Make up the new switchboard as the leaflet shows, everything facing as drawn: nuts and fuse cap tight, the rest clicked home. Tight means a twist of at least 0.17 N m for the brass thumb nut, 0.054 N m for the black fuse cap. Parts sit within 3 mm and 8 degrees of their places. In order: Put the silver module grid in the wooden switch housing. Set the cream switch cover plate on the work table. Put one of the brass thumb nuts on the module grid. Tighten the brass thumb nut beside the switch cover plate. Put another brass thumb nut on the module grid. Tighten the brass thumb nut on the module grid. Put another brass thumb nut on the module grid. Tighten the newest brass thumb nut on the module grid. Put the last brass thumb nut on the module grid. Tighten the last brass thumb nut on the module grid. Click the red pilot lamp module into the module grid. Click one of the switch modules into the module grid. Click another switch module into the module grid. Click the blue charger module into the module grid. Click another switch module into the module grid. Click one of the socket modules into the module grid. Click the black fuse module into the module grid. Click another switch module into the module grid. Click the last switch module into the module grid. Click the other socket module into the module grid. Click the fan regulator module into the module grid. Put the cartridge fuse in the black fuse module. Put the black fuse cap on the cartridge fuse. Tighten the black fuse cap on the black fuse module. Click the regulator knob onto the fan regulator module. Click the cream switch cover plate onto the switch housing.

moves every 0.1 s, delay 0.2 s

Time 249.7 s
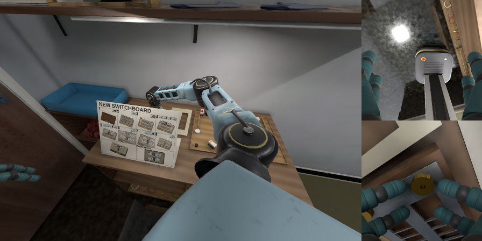C546 R463647387493600505441500420032t518476609i519524609m481523609r481477609e527564346 L385590268500600500559500581112t519566631i519434631m481434631r481566631e401528192 E446546

R502499487500425500500
R504499487500425500500
R506499488500425500500
R508499490500425500500
R510499491500425500500
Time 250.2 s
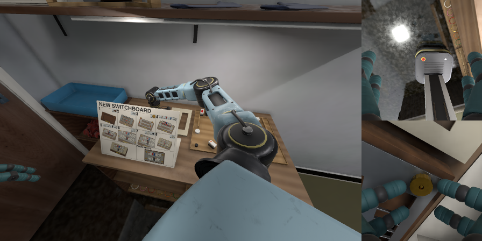C546 R462647382492600497538500408031t518476609i519524609m481523609r481477609e528565346 L385590268500600500559500581112t519566631i519434631m481434631r481566631e401528192 E446546

R511499493499425500500
R512500495499425500500
R512499498500425500500
R512499501500425500500e497498500
R512499503500425500500e495497501
